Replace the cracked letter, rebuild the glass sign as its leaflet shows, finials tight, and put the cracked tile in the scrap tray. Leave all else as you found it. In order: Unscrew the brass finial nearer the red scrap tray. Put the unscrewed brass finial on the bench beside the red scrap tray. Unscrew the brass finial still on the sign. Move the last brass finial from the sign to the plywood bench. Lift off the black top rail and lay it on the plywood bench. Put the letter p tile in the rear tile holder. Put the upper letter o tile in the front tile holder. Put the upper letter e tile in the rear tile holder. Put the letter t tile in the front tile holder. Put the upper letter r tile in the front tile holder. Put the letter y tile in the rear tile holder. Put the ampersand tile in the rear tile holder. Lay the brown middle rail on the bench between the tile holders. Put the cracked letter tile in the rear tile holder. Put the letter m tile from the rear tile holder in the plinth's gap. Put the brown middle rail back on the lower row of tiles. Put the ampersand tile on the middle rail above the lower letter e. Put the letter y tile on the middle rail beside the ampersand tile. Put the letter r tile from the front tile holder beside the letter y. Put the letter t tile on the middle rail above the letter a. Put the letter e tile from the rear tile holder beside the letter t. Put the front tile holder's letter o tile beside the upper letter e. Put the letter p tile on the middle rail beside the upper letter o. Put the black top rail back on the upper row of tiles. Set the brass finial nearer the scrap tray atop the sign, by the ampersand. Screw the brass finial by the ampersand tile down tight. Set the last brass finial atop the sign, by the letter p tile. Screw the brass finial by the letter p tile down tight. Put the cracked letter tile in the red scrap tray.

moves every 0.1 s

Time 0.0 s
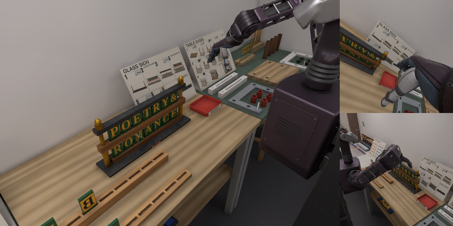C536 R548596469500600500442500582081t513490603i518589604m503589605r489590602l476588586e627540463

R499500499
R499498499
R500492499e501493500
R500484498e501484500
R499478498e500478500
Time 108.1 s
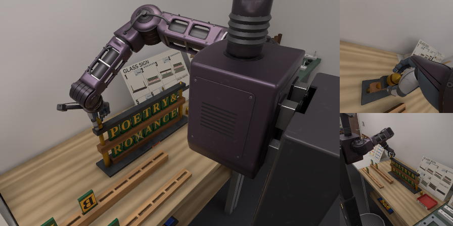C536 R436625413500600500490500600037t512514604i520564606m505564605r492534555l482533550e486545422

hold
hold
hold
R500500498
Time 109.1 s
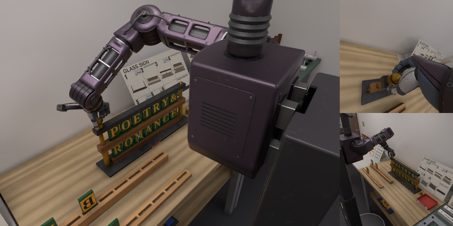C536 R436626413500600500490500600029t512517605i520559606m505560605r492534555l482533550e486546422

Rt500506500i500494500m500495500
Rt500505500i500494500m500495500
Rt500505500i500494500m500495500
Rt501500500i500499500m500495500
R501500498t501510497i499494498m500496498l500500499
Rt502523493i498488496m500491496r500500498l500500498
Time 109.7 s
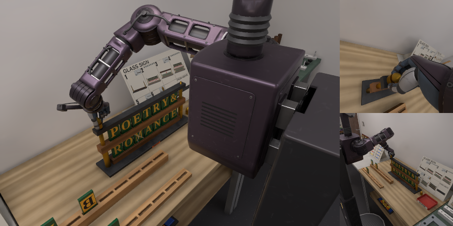C536 R436626413500600500490500600020t512522605i521554606m505554606r492534555l482533550e486545422

Rt504533486i497483494m499486493
R500499498500495500500i497483493m499485493r500500497l501500498
R500499499500484500500t504526490i497484494m499487494l501501498e507500512
R500499499500474500500t504522492i497485495m500489495r500500498e510494515
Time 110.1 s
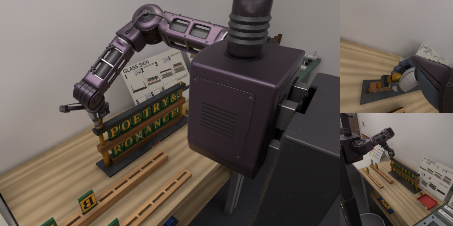C536 R436626413500600500476500597018t512523604i520554606m505554605r492534552l482534547e487545424

R500499499500469500500r500500498l500500498
R501500498500468500500t504526490i498484495m500488495r500500498l500500498
R501500498500468500500t504529488i498483494m500487494r500500498e516499522
R501499498500468500500t504532486i497481493m500485493r500500498l500500498e520509528
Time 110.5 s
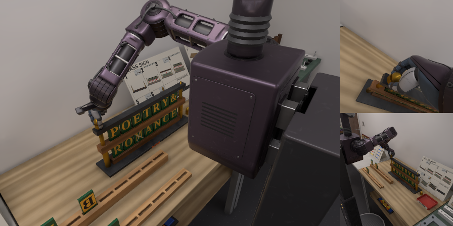C536 R436626413500600500436500577018t512523604i521554606m505554605r492534550l482534545e492543431

R500500498499468500500r500501498e524520533
R500500498499469500500t505530487i497482493m499486493l500501498e524521530
R501500498500469500500m498485493r500501499
R501500498500468501500t505527489i497484494m498487494r500501499
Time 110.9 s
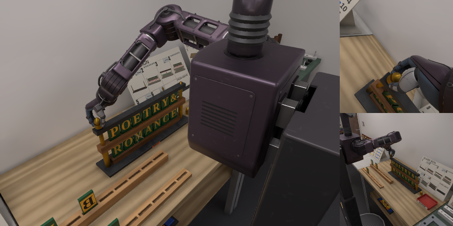C536 R436626413500600500409500542017t511524604i522553606m505554605r492535548l482535543e501549442

R500499498500468500500t506530487i495483493m499485493
R500499498500469500500t506531486i495482493e512491508
R500500498500469500500r499501499
R500499498500473500500
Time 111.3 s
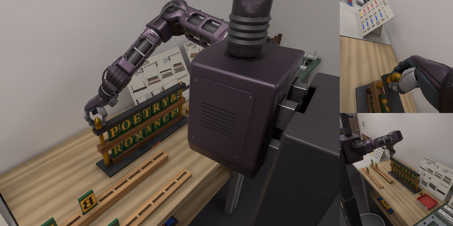C536 R436626413500600500400500499018t512524604i520554606m506554605r491536547l482535543e506546446

R501499498500484500500m498485493
hold
Rt505526490i498484494m499487494
Rt505522492i498485495m500490496
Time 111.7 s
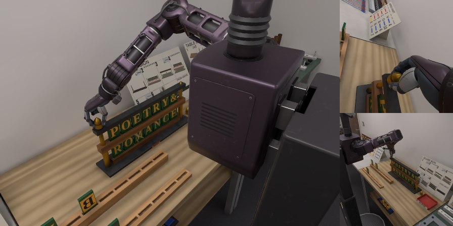C536 R436626413500600500401500490018t512524604i521554606m505554605r491536547l482535543e506544446

Rt505525490i498484494m500489495
R501498498t505529488i497482493m500487494
R501496498t504523492i497485495m500490496
R501496498t504525490i496484494m500488495
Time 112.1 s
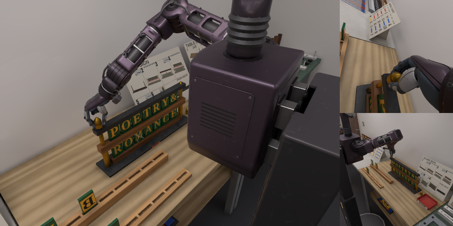C536 R436625413500600500400500490018t513523604i521554606m505554605r491536547l482535543e507544446

Rt504528488i495482493m499487494
R501498498t504526490i497483494m499488495
Rt504528488i497482493m499487494
Rt504531486i497480492m500486493
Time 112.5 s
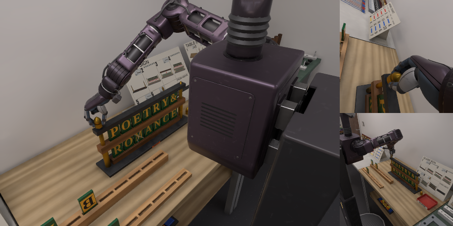C536 R436625413500600500400500490017t513524604i520554606m504553605r491536547l482535543e507544446

Rt505531486
hold
Ri499483494
Rt503531486m500486493
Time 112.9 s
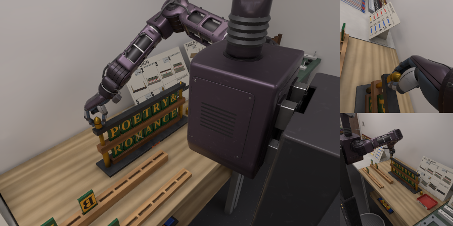C536 R436625413500600500400500490018t514524604i519555606m505553605r491536547l482535543e507544446

Rt502531486
Rt501531486
hold
hold
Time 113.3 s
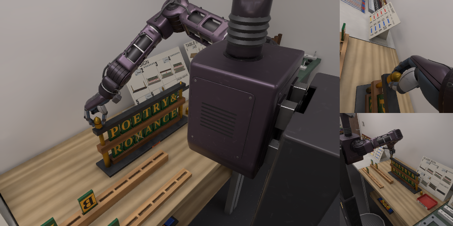C536 R436625413500600500400500490018t513524604i519555606m505554605r491536547l482535543e507544446

hold
hold
R500491497
R499483494500501500500
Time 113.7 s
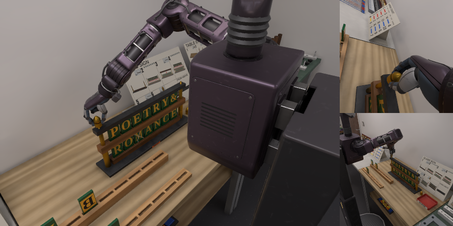C536 R436623413500600500400500490018t512524604i519555606m505554605r491536547l482535543e507543446

R498479482500504500500
R496481471500507500500
R493493464500510500500
R491508462500512500500e477523486
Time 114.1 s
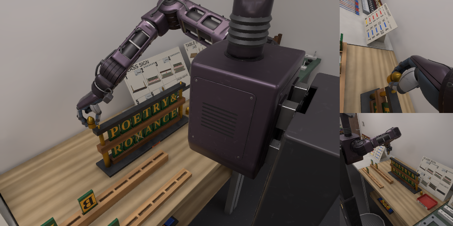C536 R434618402500600500400500501017t512524604i519555606m505554605r491536547l482535543e503540442

R489528467500513500500e475540485
R488543475500513500500e475547481
R488553483500512501500
R488556490500511501500e488558483
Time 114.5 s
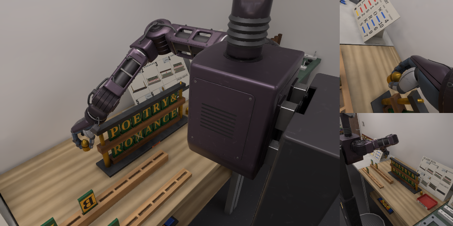C536 R429636393500600500402500519017t512524604i519555606m505554605r491536547l482535543e493558435

R489557496500510501500
R489558501500510500500
R489557504501509501500
R490555505501507501500e502547476
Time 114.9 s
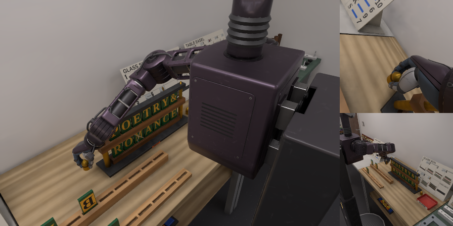C536 R424659393500600500405501532017t512524604i519555606m505554605r491536547l482535543e491579427

R492547505501505501500e506543478
R494539505500504501500e508539480
R495529505500503501500e508531483
R496523504e507525484
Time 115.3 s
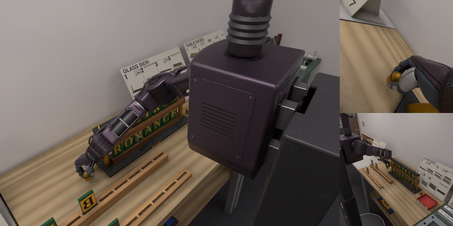C536 R422674395500600499407501537017t512524604i519555606m505554605r491536547l482535543e494595418

R498513503501501501500
R500505501
hold
R500499499500500500500
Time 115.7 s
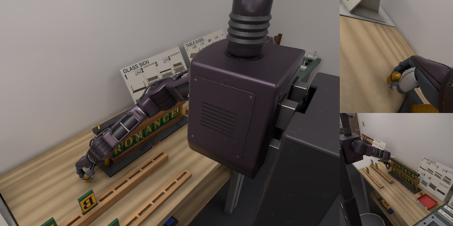C536 R421676396500600500408500538017t512524604i519555606m505554605r491536547l482535543e495598415

hold
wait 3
R501499500
hold
R500499500
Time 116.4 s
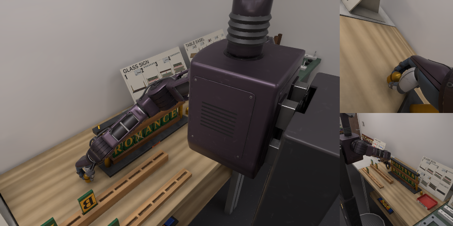C536 R421676396500600500408500538017t512524604i519555606m505554605r491536547l482535543e495598415

hold
hold
hold
R502500501
R503501502500500501500e505505504
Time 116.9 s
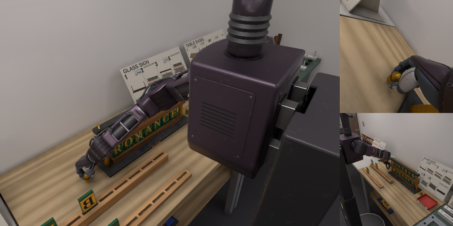C536 R421676396500600500408500538017t512524604i519555606m505554605r491536547l482535543e495598416

R502503502e506508502
R501505501e505508498
R501506500e504507496
R501506499e503507495
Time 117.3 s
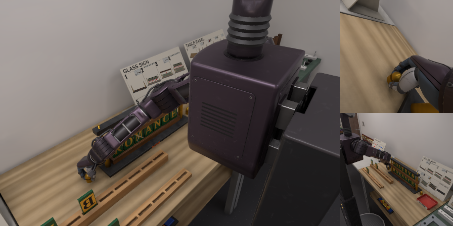C536 R422678397499600500407499538017t512524604i519555606m505554605r491536547l482535543e497601415

hold
hold
R500501499
hold
hold
